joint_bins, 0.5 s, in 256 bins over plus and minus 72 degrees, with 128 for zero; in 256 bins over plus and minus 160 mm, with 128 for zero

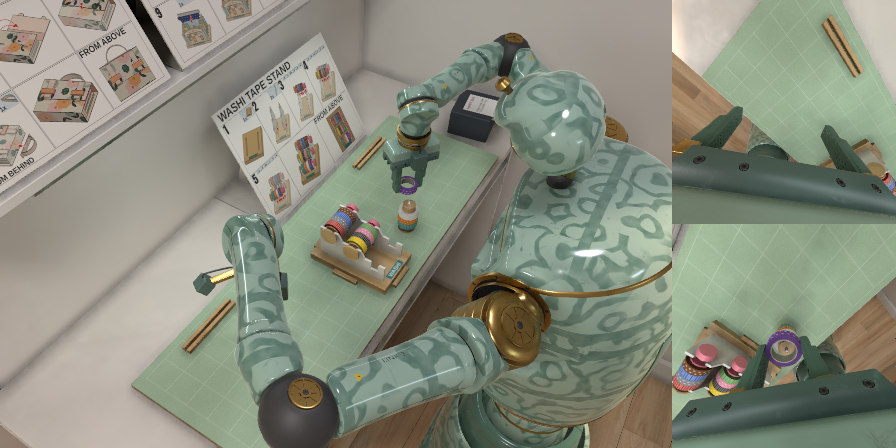R joints 105 45 -91 124 -123 110 -100, 419 -164 133, 0 0 -100, -59 -80 0, 44. L joints 134 64 -118 116 -110 104 -131, 448 320 177, -1 0 -100, 57 -82 -1, 110. Torso joints 250. Base. Camera 36 753 1048, 36 -58 -73, -85 -53 0

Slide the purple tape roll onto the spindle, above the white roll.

124 125 127 133 125 126 137 78 128 128 128 128 128 128 128 255 128 128 128 128
